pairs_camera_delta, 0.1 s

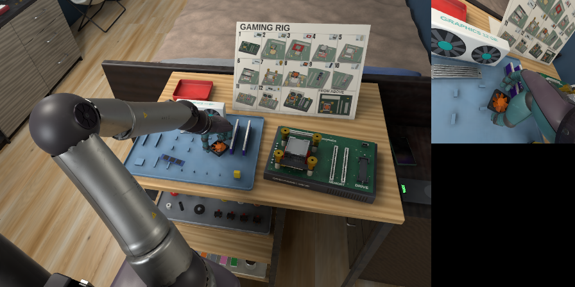R 3 -4 1014, 8 67 73, 69 -57 44, 60, tips 15 9 124, 24 84 125, 7 84 125, -10 40 66, -22 39 60. Base. Camera 774, -8 -68 -73

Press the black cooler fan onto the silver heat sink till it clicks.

position x=+1 y=+7 z=+7 thumb thumb_x=+0 thumb_y=+0 thumb_z=+0 index index_x=+0 index_y=+0 index_z=+0 middle middle_x=+0 middle_y=+0 middle_z=+0 ring ring_x=+0 ring_y=+0 ring_z=+0 little little_x=+0 little_y=+0 little_z=+0 | base forward=+0 left=+0 turn_left=+0.0
